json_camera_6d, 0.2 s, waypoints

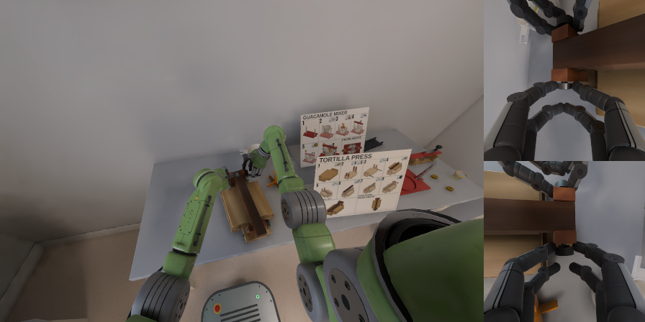R 35 56 818, -38 61 69, -32 -79 52, 24, tips 18 -19 147, 18 20 147, -18 15 146, -18 -14 146. L -83 84 785, 12 5 99, 25 96 -8, 19, tips 19 18 146, 18 -17 147, -18 -6 142, -18 5 142. Base. Camera 731, 0 -68 -73
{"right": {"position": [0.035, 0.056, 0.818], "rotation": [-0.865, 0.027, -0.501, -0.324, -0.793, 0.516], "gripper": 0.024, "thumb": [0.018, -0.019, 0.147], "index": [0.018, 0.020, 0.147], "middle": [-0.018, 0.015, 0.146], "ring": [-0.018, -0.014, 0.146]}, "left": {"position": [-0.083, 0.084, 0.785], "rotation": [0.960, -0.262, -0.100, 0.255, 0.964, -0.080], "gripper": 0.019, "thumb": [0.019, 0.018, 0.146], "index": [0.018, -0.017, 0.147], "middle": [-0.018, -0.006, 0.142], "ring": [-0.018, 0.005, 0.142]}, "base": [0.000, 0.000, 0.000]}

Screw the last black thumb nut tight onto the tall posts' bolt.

{"right": {"position": [0.034, 0.055, 0.819], "rotation": [-0.889, -0.020, -0.457, -0.328, -0.668, 0.668], "gripper": 0.009, "thumb": [0.018, -0.015, 0.145], "index": [0.017, 0.013, 0.145], "middle": [-0.018, 0.012, 0.145], "ring": [-0.018, -0.012, 0.145]}, "left": {"position": [-0.084, 0.083, 0.791], "rotation": [0.977, -0.195, -0.090, 0.207, 0.966, 0.154], "gripper": 0.003, "thumb": [0.018, -0.008, 0.134], "index": [0.020, 0.018, 0.126], "middle": [-0.018, 0.015, 0.129], "ring": [-0.018, -0.016, 0.129]}, "base": [0.000, 0.000, 0.000]}
